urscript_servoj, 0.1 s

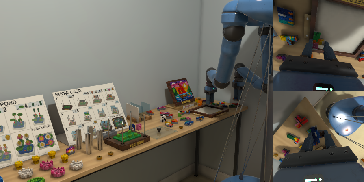R joints 24 -16 129 0 -112 -86, 300 -315 90, 0 0 -100, -88 47 0, 39. L joints -46 26 72 0 -98 46, 436 -151 57, 0 0 -100, -1 100 0, 39. Torso joints 661. Base. Camera -747 1731 603, 71 -67 -21, -69 -73 0
servoj([0.4177, -0.2859, 2.2466, -0.0049, -1.9587, -1.5010]) # right
rq_move(150) # right
servoj([-0.7999, 0.4487, 1.2584, 0.0005, -1.7031, 0.8057]) # left
rq_move(150) # left
set_torso([0.661])
set_base([0.000, 0.000, 0.0000])

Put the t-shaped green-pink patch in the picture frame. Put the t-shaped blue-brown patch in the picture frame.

servoj([0.4185, -0.2856, 2.2453, -0.0047, -1.9577, -1.5017]) # right
rq_move(171) # right
servoj([-0.7963, 0.4509, 1.2413, 0.0006, -1.6885, 0.8024]) # left
rq_move(171) # left
set_base([0.000, 0.000, -0.0002])
